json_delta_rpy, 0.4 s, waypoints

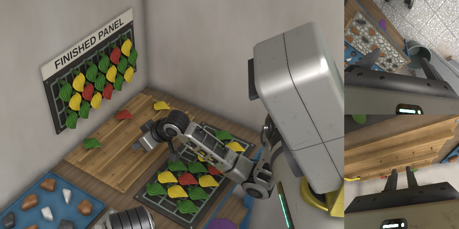R 410 -479 68, 55 -38 -74, 60 80 3, 24. L 385 123 299, 0 0 -100, 0 100 0, 110. Base. Camera 337 470 1042, -3 -74 -67, -100 4 -1

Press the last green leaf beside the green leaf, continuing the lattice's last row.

{"right": {"position": {"x": 151.1, "y": -52.3, "z": -4.3}, "rotation": {"roll": -1.2, "pitch": 0.6, "yaw": 0.1}}}
